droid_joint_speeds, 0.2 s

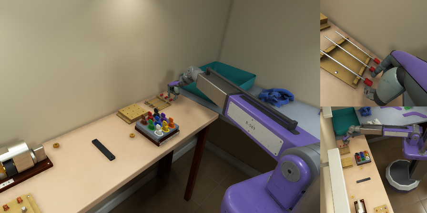R joints 4 87 232 22 -56 -32, 854 21 39, -2 6 -100, 93 38 0, 10, tips 15 27 122, 15 67 123, 6 37 87, -9 31 78, -18 32 70. Torso joints 644. Base. Camera -134 577 684, 76 -37 -54, -39 -92 8

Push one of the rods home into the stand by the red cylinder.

[0.00, -0.05, 0.004, 0.01, 0.05, -0.03, 0.90, 0.000, 0.000, 0.000, 0.000, 0.000, 0.000, 0.000, 0.000, 0.000, 0.000, 0.000, 0.000, 0.000, 0.000, 0.000, 0.000, 0.000, 0.000, 0.00]
